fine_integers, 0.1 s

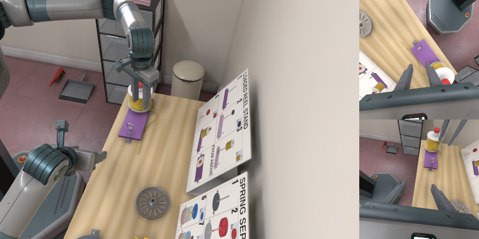R 469 -214 943, 12 66 -74, 98 -18 0, 81. L 612 11 959, -1 0 -100, -76 65 1, 41. Base. Camera 667 -726 1668, 9 68 -73, 99 -2 10
46894,-21405,94272,-19739,-16443,-7615,8067,61191,1120,95898,13068,-28528,-96,4143,0,0,0

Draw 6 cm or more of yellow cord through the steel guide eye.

46888,-21383,94211,-19742,-16441,-7616,8067,61494,-3273,93405,15853,-27063,24,4143,0,8,3
